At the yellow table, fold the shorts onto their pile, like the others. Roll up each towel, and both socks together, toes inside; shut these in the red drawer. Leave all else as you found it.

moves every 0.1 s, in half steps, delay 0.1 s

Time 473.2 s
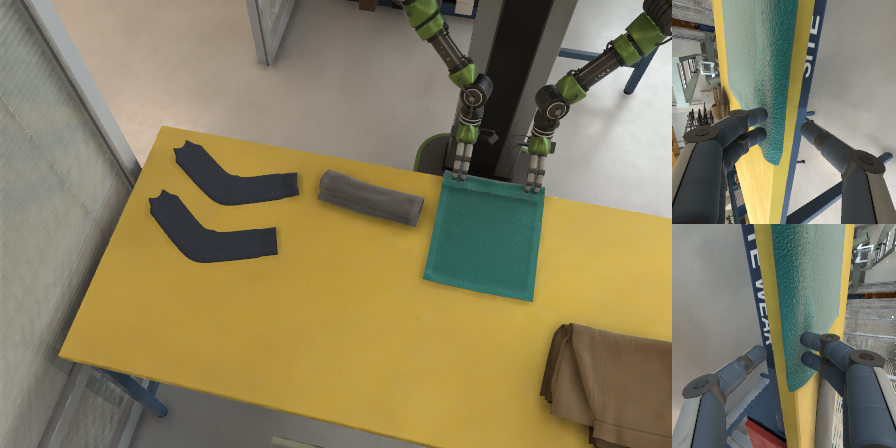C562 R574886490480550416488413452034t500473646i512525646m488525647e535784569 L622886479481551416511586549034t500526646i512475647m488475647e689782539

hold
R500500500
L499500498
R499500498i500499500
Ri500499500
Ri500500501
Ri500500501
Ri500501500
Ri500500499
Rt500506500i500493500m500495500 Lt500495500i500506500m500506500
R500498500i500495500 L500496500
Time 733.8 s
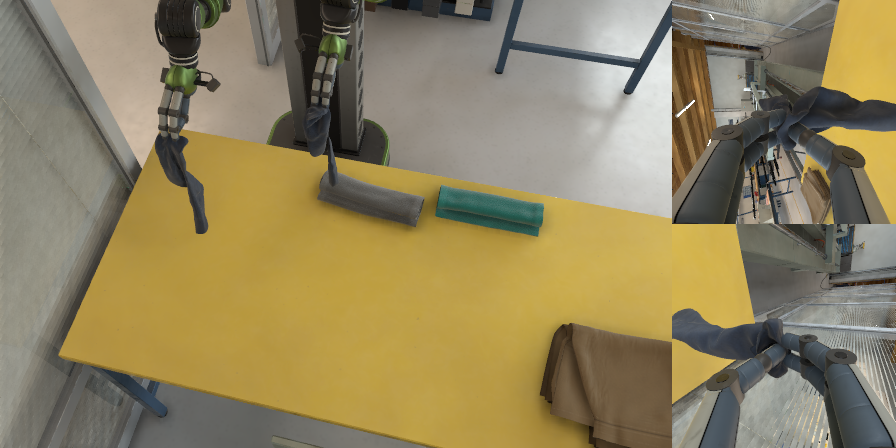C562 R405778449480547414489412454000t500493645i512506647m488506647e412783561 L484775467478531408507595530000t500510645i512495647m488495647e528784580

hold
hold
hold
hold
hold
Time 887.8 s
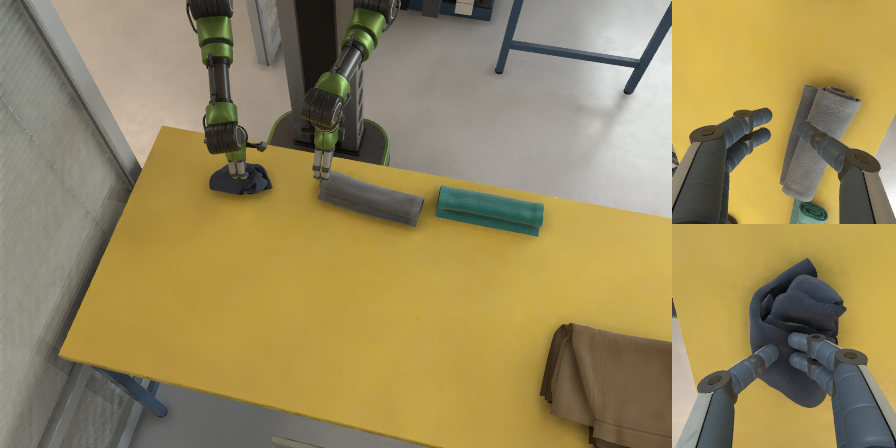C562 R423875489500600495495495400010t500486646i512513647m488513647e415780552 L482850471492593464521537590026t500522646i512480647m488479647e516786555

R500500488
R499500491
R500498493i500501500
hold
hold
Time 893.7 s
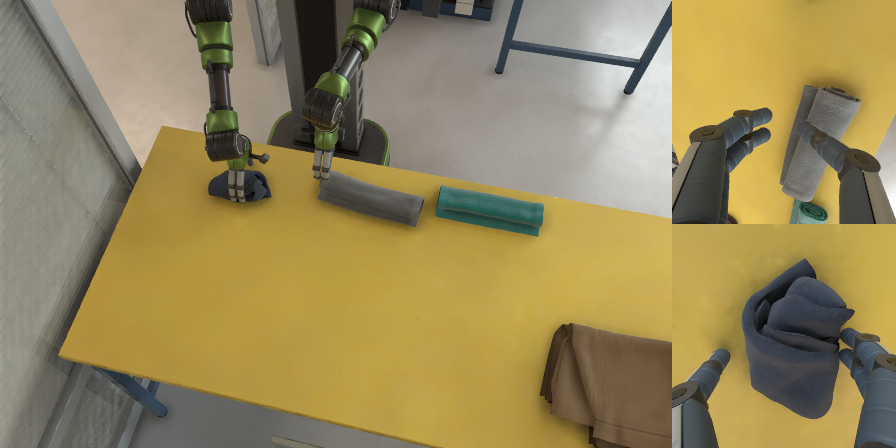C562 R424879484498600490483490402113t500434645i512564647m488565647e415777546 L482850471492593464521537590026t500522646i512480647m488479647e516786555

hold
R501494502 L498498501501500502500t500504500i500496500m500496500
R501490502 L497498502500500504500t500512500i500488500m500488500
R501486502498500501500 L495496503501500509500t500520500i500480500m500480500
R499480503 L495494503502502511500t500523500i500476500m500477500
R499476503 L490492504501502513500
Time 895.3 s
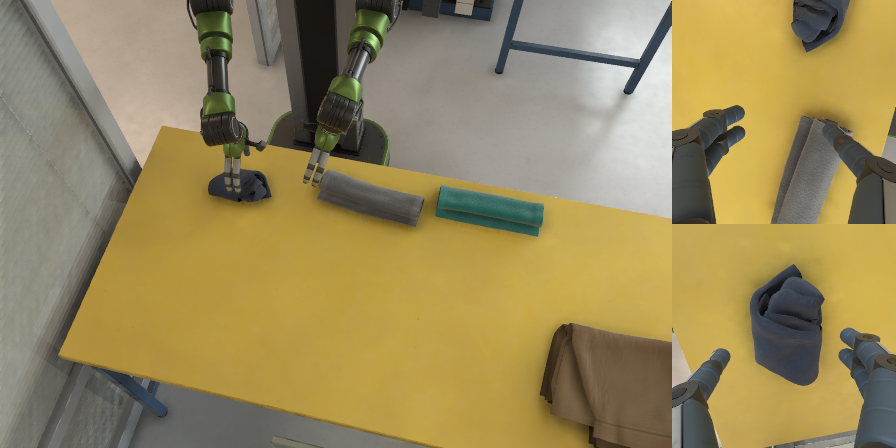C562 R423866484497599486482485403113t500434645i512564647m488565647e414782558 L475848472464589471514536592080t500549646i512452647m488452646e517786555

R488472507494500502500 L479500504507504519500
R485472507492500503500 L480500506507502519500
R483474511492502503500 L479498504507502519500
R481474512492502503500 L478498507507502519500
R480476513491502501500 L477498505509502518500
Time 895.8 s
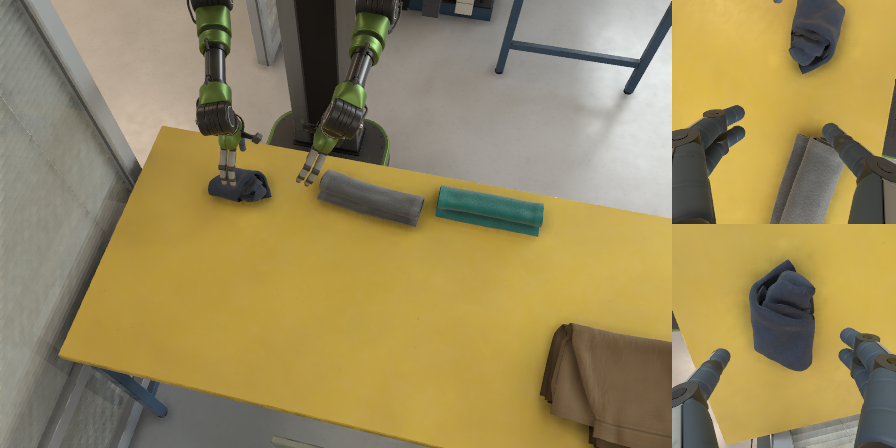C562 R421861485496598482482481403113t500434645i512564647m488565647e413784563 L470848473453585476511533594080t500549646i512452647m488452646e516786553

R479476511491500501500 L478498507509500518500
R477476512491500501500 L479498504511500517500
R475476513492500503500 L480498506510500515500
R475478513492502503500 L479498504510502515500
R475480513492502503500 L478498507510502515500
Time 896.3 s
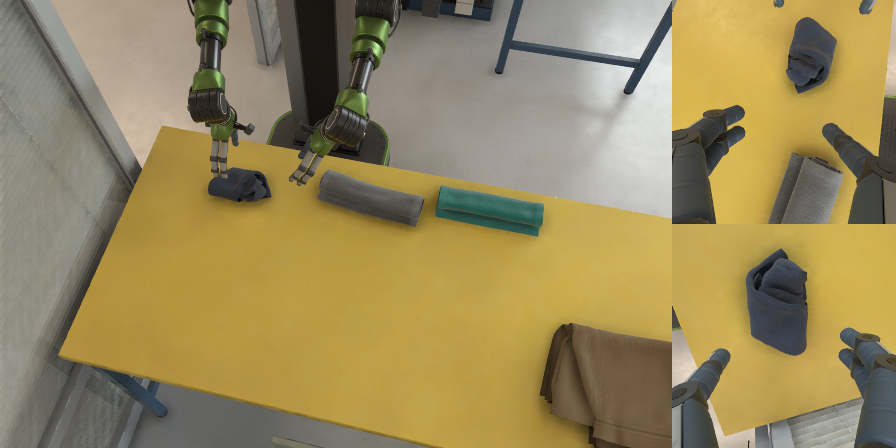C562 R416855488495597475482475405113t500434645i512564647m488565647e412785571 L465848474441579482508527596080t500549646i512452647m488452646e516786550

R476480511492502503500 L478498507512502516500
R477482512492500503500 L478500507512500516500
R476482511494500502500 L479500504512500516500
R477484512494502502500 L479498504512500516500
R474484512494502502500 L478498507512500516500
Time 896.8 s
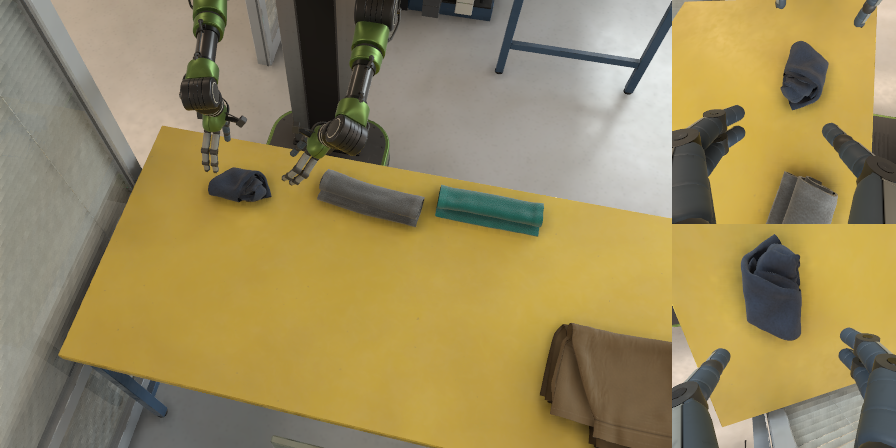C562 R411851489494595470482470407113t500434645i512564647m488565647e411786576 L460848474433573489506520598080t500549646i512452647m488452646e515785546

R474484512494502502500 L478500507511498514500
R474484512494502502500 L478500507511498514500
R475486513494502502500 L477498505514498515500
R474486512 L477498505514500515500
R474488512496502500500 L477498505514500515500
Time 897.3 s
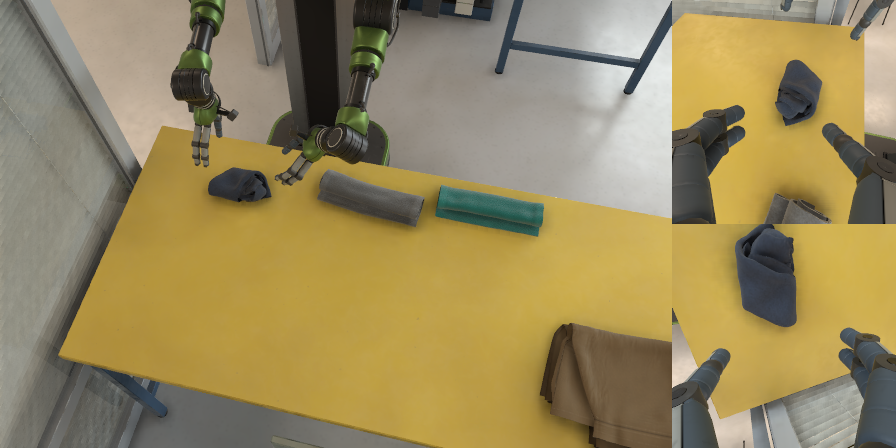C562 R406849491493594467480466408113t500434645i512564647m488565647e411786580 L456848475426567494503513599080t500549646i512452647m488452646e514785543

R473488513496502500500 L479500504514498515500
R474490512497502502500 L480500506513498513500
R478490509497502502500 L483500506511498510500
R484494508497502502500 L487498506510500508500
R488494507 L490498504
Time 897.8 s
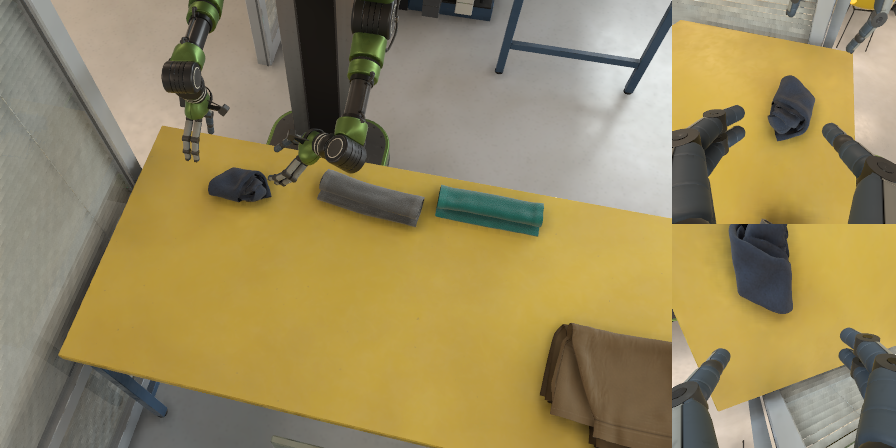C562 R400846493492593464479463409113t500434645i512564647m488565647e411787583 L451848476419559500501503600080t500549646i512452647m488452646e513783537

R493496504 L495498503505500504500
hold
hold
hold
R501504502 L501504502
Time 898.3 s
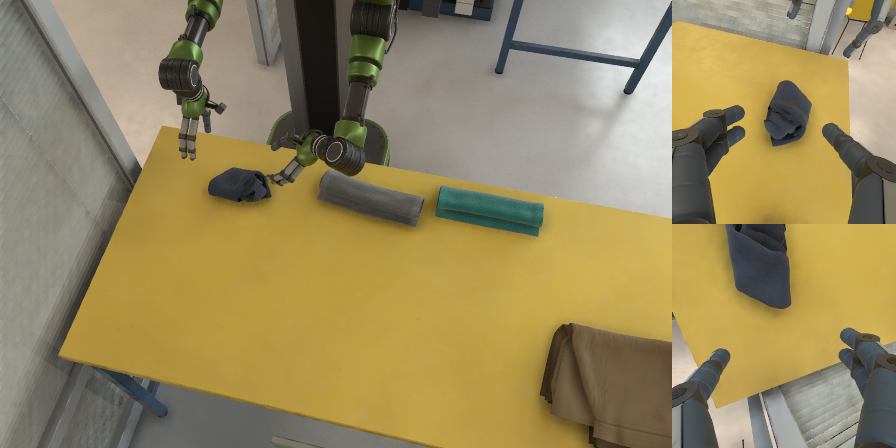C562 R399846493491593463479462410113t500434645i512564647m488565647e411787584 L450847476418557501501500600080t500549646i512452647m488452646e513783536

R501516502e499518498 L501516502e499516498
R501536502e499536498 L501536502e499534498
R499552503e499550498 L501552502e498550497
R499560503e499554498 L501560502e498552494
R499560503e499554498 L498560501e498552494
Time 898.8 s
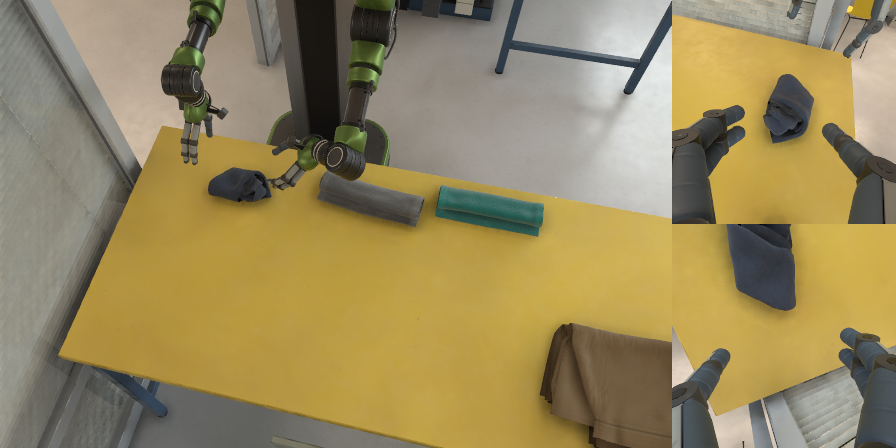C562 R399852493491593463479462410113t500434645i512564647m488565647e411791584 L450854476418557501501500600080t500549646i512452647m488452646e513787536

R501552502e499554498 L499552503e499554498
R501536502e499548498 L499536503e500550504
hold
hold
hold
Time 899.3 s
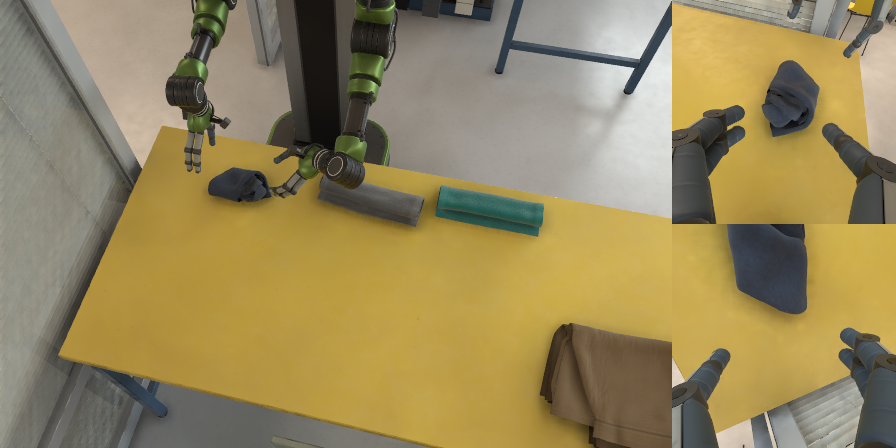C562 R399861493491593463479462410113t500434645i512564647m488565647e411801584 L450862476418557501501500600080t500549646i512452647m488452646e513798536

hold
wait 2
L498500501499502498500t500499500i500501500m500502500
L496502500499504498500t500493500i500505500m500506500
L490506499500506496500t500499500i500501500m500502500
L486508500500508496500t500492499i500506499m500507500
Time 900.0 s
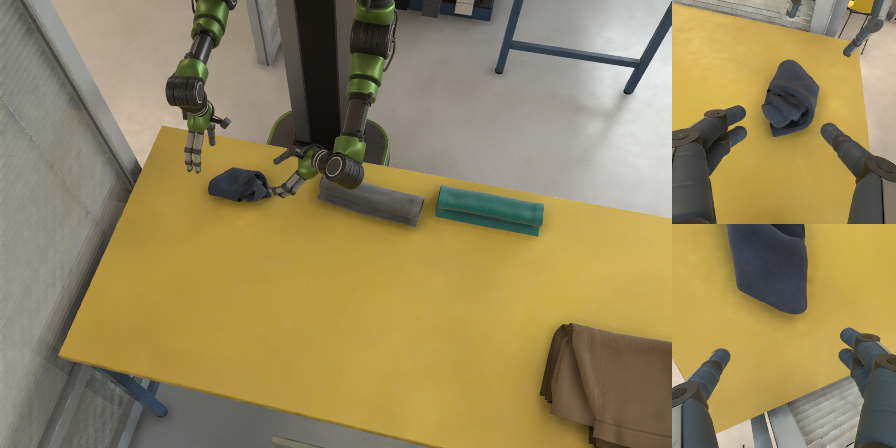C562 R399861493491593463479462410113t500434645i512564647m488565647e411802584 L449863476418558502503500600074t500546646i512454647m488455646e513798536

L483510499498510494500t500501500i500501500m500500501
L481510500498510494500t500501500m500499500
L480510498498510494500m500498500
L481510500498510494500t500501500
L483510499498508494500
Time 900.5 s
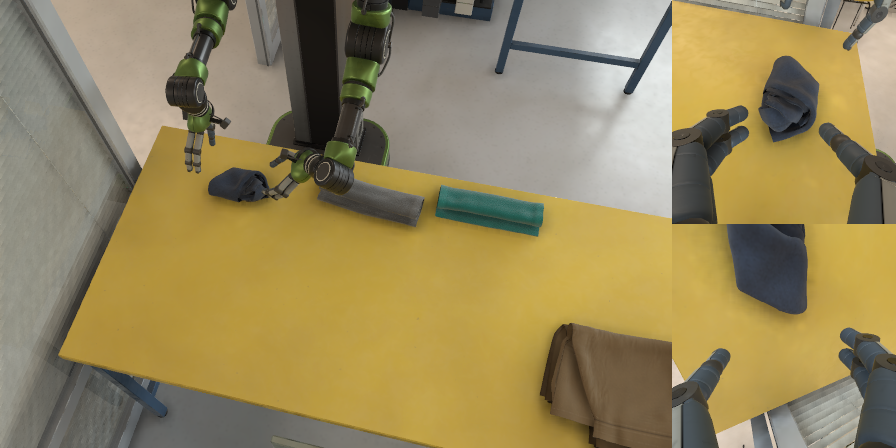C562 R399861493491593463479462410113t500434645i512564647m488565647e411802584 L445865476421561507509500600073t500546646i512456647m488456647e510796531

L484512501500508496500
L484512501500508496500
L484512501500508496500
L484512501500506496500
L482512502500506496500
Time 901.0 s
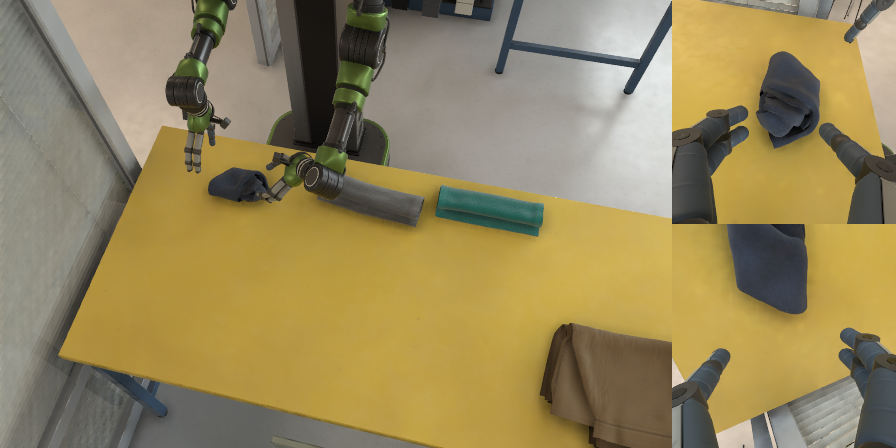C562 R399861493491593463479462410113t500434645i512564647m488565647e411802584 L442868475424564512515500599073t500546646i512456647m488456647e507794526

L483514504500506496500
L485514502500506496500
L485514502500506496500
L485512502
L485514502498504497500
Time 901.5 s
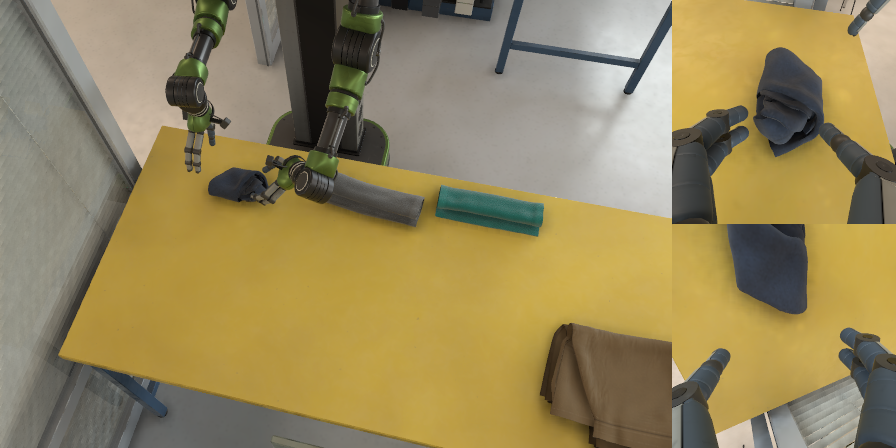C562 R399861493491593463479462410113t500434645i512564647m488565647e411802584 L438871476427566515520500598073t500546646i512456647m488456647e503791520

L485514502498504497500
L486514504498504497500
L486514504
L488512503499502498500
L492508503
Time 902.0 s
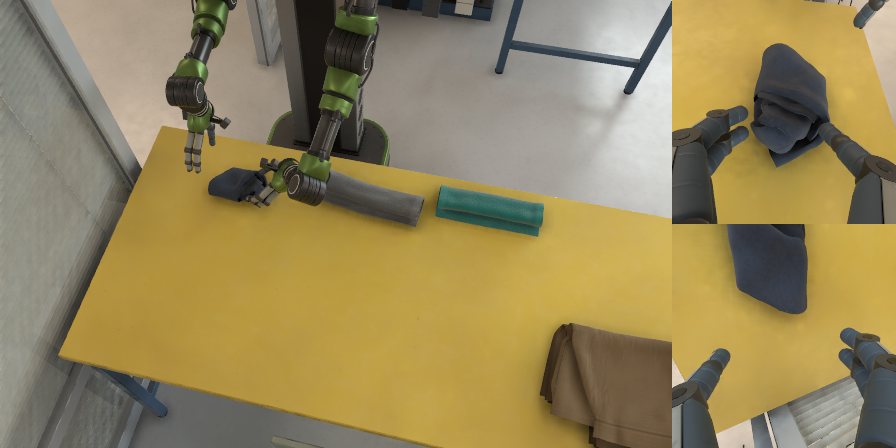C562 R399861493491593463479462410113t500434645i512564647m488565647e411802584 L435875476428568516522500598073t500546646i512456647m488456647e499788516

L497504502
hold
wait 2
L499498503t500496500i500504500m500504500
Lt500495500i500505500m500505500
Lm500505500
